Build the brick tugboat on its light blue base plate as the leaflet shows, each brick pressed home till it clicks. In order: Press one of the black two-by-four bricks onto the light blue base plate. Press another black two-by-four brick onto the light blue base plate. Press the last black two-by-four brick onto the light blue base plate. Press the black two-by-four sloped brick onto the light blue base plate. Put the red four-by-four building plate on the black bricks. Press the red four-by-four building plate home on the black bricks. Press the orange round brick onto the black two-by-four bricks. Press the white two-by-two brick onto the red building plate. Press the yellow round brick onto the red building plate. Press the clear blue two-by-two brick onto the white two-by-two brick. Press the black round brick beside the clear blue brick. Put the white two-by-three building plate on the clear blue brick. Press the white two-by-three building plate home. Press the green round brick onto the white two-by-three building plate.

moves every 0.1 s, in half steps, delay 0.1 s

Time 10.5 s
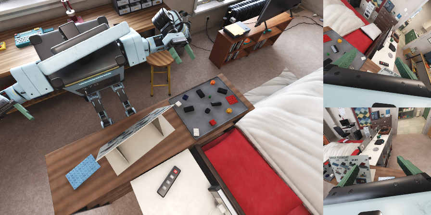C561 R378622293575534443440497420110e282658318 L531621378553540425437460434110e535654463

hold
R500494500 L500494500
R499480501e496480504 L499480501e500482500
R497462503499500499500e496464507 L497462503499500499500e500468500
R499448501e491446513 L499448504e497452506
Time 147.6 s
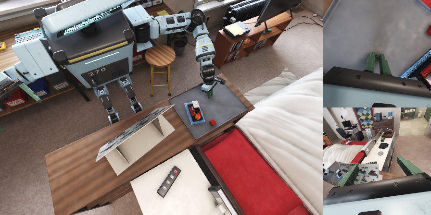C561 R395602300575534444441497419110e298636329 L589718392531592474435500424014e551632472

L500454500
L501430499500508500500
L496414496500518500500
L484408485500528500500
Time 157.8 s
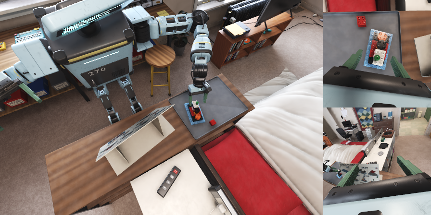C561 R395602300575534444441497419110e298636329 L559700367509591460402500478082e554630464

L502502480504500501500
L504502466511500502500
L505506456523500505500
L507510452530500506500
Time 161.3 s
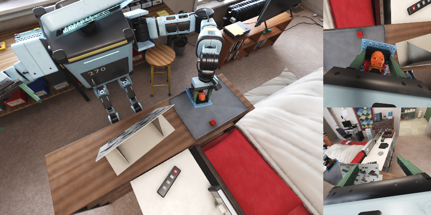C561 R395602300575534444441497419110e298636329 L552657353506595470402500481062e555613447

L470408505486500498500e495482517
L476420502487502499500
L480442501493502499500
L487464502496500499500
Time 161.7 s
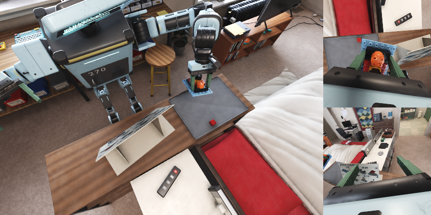C561 R395602300575534444441497419110e297635329 L546638355507591459402500482062e554610449

L494484500
L500496500
hold
hold
hold
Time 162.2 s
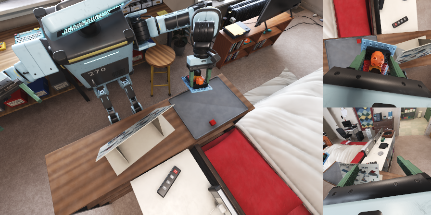C561 R395602300575534444441497419110e297635329 L545635355508590458402500482062e554609449

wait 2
B500499500
B500497500
B500496500
B500495500
B500495500
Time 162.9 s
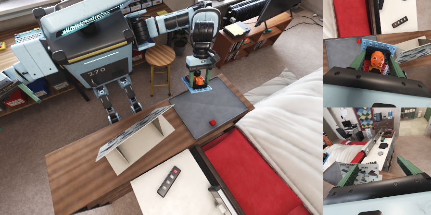C561 R395602300575534444441497419110e297635328 L544635354508590458402500482062e553609449

B500494500
B500493500
B500492500
B500491500
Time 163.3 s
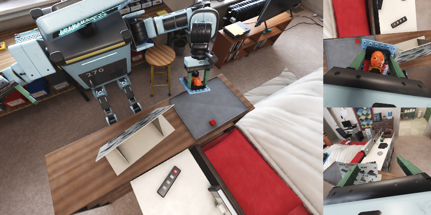C561 R392602298575534444441497419110e294635327 L542635353508590458402500482062e551609448

B499490500
B499490500
B500490500
B500490500
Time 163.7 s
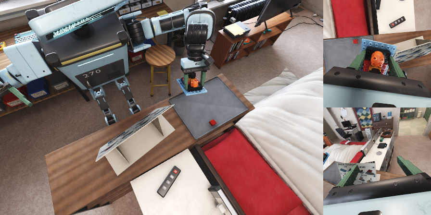C561 R388602296575534444441497419110e290635325 L537635351508590458402500482062e546609445

B500490500
B500490500
B500489500
B500489500
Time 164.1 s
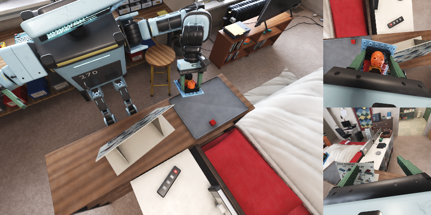C561 R385602294575534444441497419110e287635323 L534635349508590458402500482062e544609444

B500490500
B500490500
B500490499
B500491499
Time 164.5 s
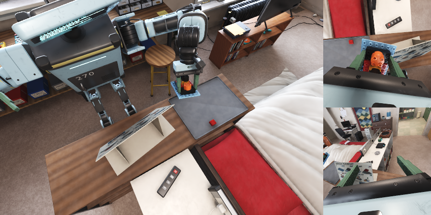C561 R380602292575534444441497419110e281635321 L529635346508590458402500482062e538609441

B500492500
B500493500
B500494500
B500494500
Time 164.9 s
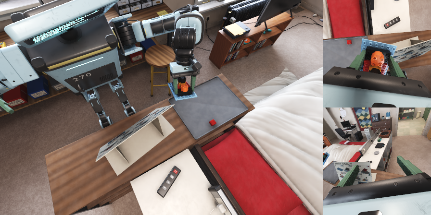C561 R377602290575534444441497419110e279635319 L526635345508590458402500482062e536609439

B500495500
B500496500
B499497500
B499498500
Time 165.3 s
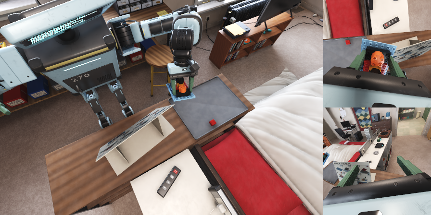C561 R375602289575534444441497419110e277635318 L524635344508590458402500482062e534609438

hold
B501499500
B501498500
B500498500
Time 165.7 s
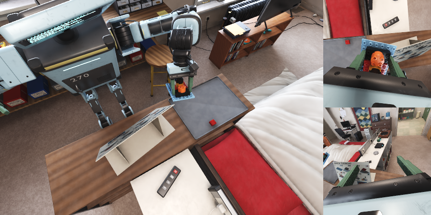C561 R375602289575534444441497419110e276635318 L524635343508590458402500482062e534609438

B499497500
B500496500
B500495500
B500494500
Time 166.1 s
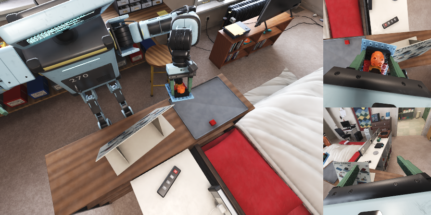C561 R373602289575534444441497419110e275635317 L522635343508590458402500482062e532609437

B500493500
B500492500
B500491500
B500491500
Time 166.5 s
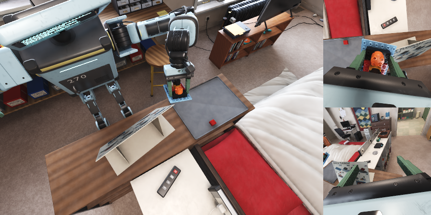C561 R370602287575534444441497419110e272635316 L520635341508590458402500482062e529609436

B500490500
B500490500
B500490500
B500490500
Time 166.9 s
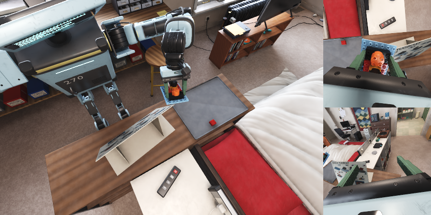C561 R367602285575534444441497419110e269635314 L516635339508590458402500482062e526609434

B499489500
B499489499
B500490499
B500490500
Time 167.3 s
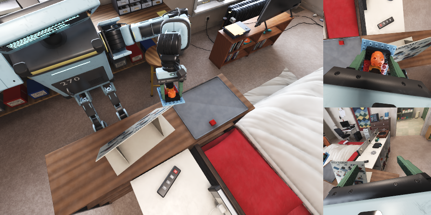C561 R363602283575534444441497419110e265635312 L512635337508590458402500482062e522609432

B500490500
B500490500
B500491500
B500492500
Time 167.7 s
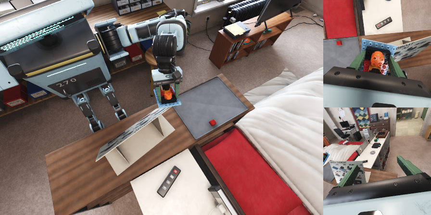C561 R358602281575534444441497419110e260635310 L508635335508590458402500482062e517609429

B500493500
B500493500
B500494500
B500495500
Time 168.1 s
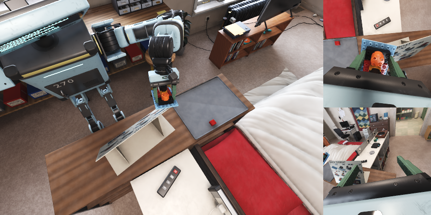C561 R356602279575534444441497419110e258635308 L505635333508590458402500482062e515609428

B500496500
B500497500
B500498500
hold
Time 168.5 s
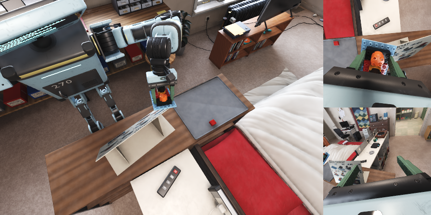C561 R354602278575534444441497419110e256635308 L504635333508590458402500482062e514609427

hold
B500499500
B500497500
B500496500
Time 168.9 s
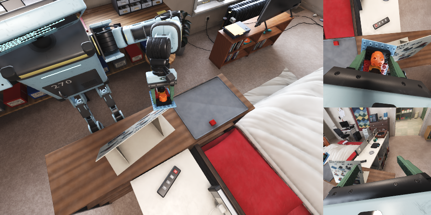C561 R354602278575534444441497419110e256635307 L503635332508590458402500482062e513609427

B500495500
B500495500
B500494500
B500493500
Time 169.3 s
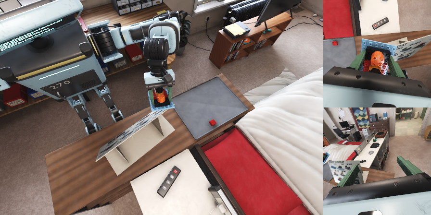C561 R352602277575534444441497419110e254635306 L501635331508590458402500482062e511609426

B500492500
B499491500
B499490500
B500490500
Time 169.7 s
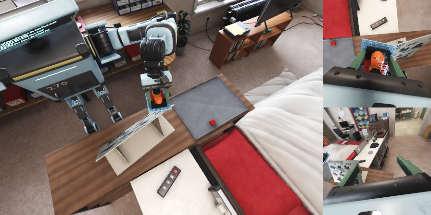C561 R348602275575534444441497419110e250635305 L498635330508590458402500482062e507609424

B500490499
B500490499
B500490500
B500489500
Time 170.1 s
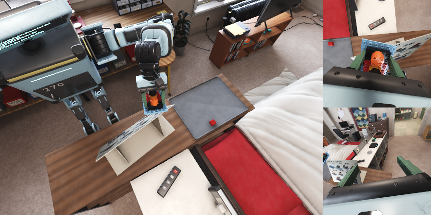C561 R345602273575534443441497420110e247635303 L494635327508590458402500482062e505609422

B500489500
B500490500
B500490500
B500491500
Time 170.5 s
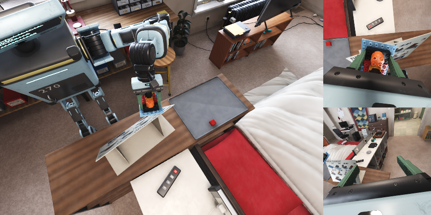C561 R340602271575534444441497420110e243635301 L490635325508590458402500482062e501609420

B500491500
B500491500
B500492500
B500493500
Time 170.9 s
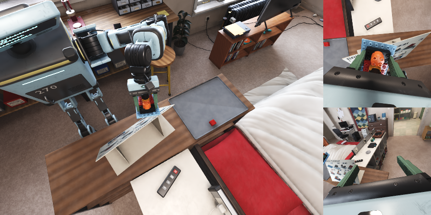C561 R337602269575534444441497420110e240635299 L486635323508590458402500482062e497609418

B500494500
B500495500
B500496500
B499497500
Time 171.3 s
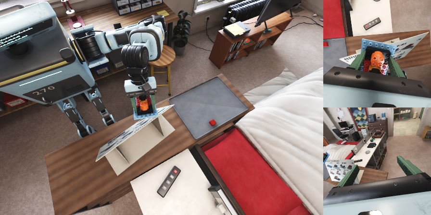C561 R335602268575534444441497420110e237635297 L484635322508590458402500482062e494609417

hold
hold
B501499500
hold
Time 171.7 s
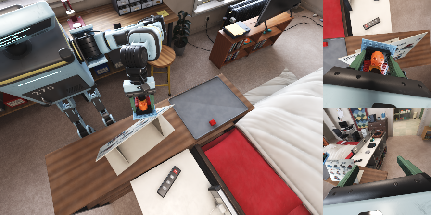C561 R334602268575534443441497420110e236635297 L484635322508590458402500482062e494609417

B500497500
B499496500
B500495500
B500495500
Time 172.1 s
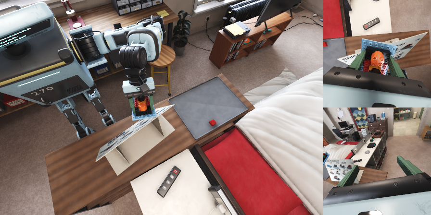C561 R333602268575534443441497420110e235635297 L482635321508590458402500482062e492609416

B500494500
B500493500
B500492499
B500491499
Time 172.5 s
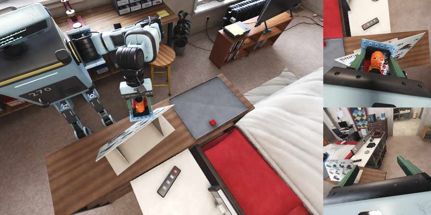C561 R330602266575534443441497420110e232635295 L480635320508590458402500482062e490609414

B500491500
B500491500
B500490500
B500489500
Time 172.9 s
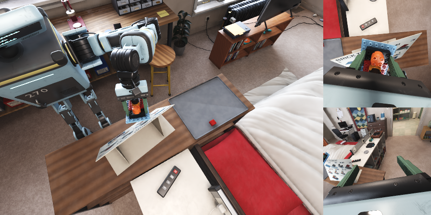C561 R327602264575534443441497420110e229635293 L476635318508590458402500482062e486609412

B499489500
B499489500
B500490500
B500490500
